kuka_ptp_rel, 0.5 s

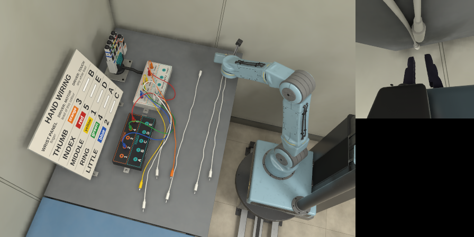R joints 39 15 6 113 -84 49 -87, 414 -388 40, 4 -77 -64, 100 4 1, 19. Torso joints 236. Base. Camera 468 594 1296, 9 -43 -90, -97 -23 1

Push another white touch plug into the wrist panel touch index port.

PTP_REL {A1 0.38, A2 2.72, A3 -0.92, A4 0.68, A5 -3.67, A6 -2.25, A7 5.20}
